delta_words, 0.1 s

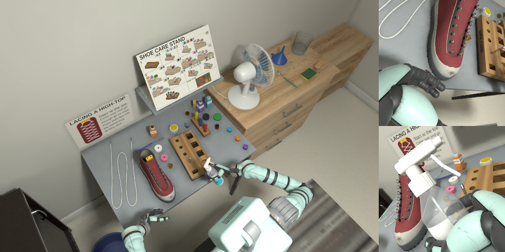R 138 1351 582, -75 38 -54, -51 19 84, 12, tips 14 27 102, 17 59 104, 1 44 102. L -80 1337 389, 90 30 31, 44 -66 -61, 62, tips 13 -2 105, 18 -77 105, 4 -76 105. Base. Camera 1505, 2 83 55, 100 -3 0

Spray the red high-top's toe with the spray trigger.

R left 13 down 6 near 25 tipnear 3 ccw 8 close 11t501519493i500495499m504489494 L right 3 down 5 near 2 tipnear 1 ccw 2 tipright 4 close 1t500500499i500501500m500500500 B500500500
